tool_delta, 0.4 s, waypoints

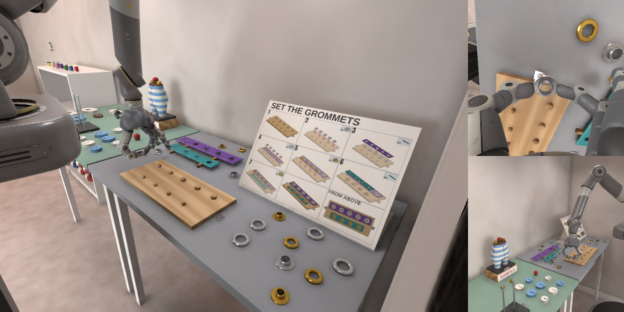R -340 382 849, -1 100 1, 51 0 86, 33, tips 0 -30 158, 30 111 167, 0 26 160, -30 111 168. Camera 435, 1 41 91, 100 -1 0

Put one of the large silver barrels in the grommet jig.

R399498500500499519485t500502499i500499501m500497499r500500500
